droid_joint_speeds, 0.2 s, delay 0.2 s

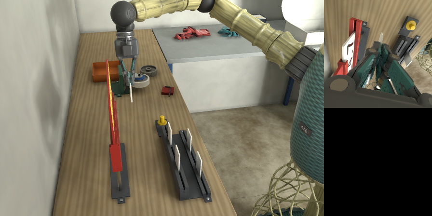R joints 125 54 65 96 -58 -83 -50, 748 -300 252, 1 26 -97, -100 5 1, 3. Torso joints 574. Camera 852 671 762, -19 -82 -55, -97 23 -1

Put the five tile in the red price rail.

[-0.12, -0.16, 0.00, -0.36, 0.04, -0.01, -0.22, 1.00, -0.005]
